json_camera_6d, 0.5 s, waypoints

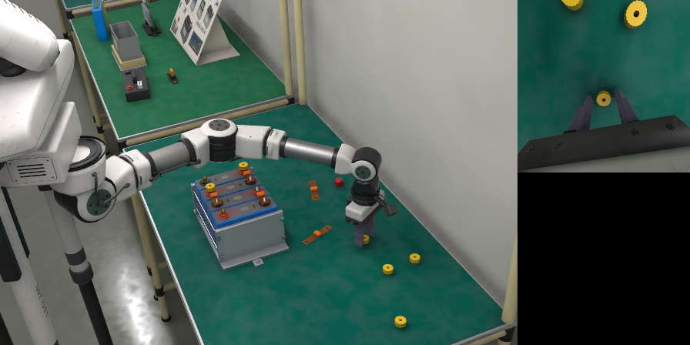R 271 163 1732, 7 82 57, -62 48 -62, 40. Base. Camera 1160, -8 -82 -57
{"arm": {"position": [0.271, 0.163, 1.732], "rotation": [0.780, 0.308, -0.544, -0.621, 0.483, -0.617], "gripper": 0.040}, "base": [0.000, 0.000, 0.000]}

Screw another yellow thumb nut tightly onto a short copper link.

{"arm": {"position": [0.271, 0.163, 1.732], "rotation": [0.780, 0.308, -0.545, -0.621, 0.484, -0.616], "gripper": 0.000}, "base": [0.000, 0.000, 0.000]}
